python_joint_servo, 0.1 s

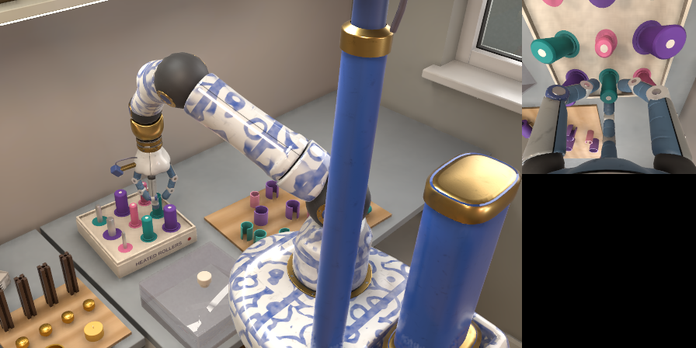R joints -26 57 -36 86 38 52 17, 587 27 873, -2 -1 -100, 78 -63 -1, 32, tips 0 -25 146, 20 11 146, -21 12 146. Torso joints 587. Base. Camera -419 674 1750, 58 -59 -56, -70 -71 2
arm.servo_j([-0.458, 0.989, -0.628, 1.497, 0.668, 0.900, 0.288])
arm.gripper.move(0.032)
arm.move_thumb(0.000, -0.025, 0.146)
arm.move_index(0.020, 0.011, 0.146)
arm.move_middle(-0.021, 0.012, 0.146)
torso.move(0.587)
base.move(0.000, 0.000, 0.000)

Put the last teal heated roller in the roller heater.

arm.servo_j([-0.458, 0.988, -0.629, 1.498, 0.668, 0.900, 0.288])
arm.gripper.move(0.038)
arm.move_thumb(0.000, -0.028, 0.146)
arm.move_index(0.023, 0.014, 0.147)
arm.move_middle(-0.024, 0.013, 0.146)
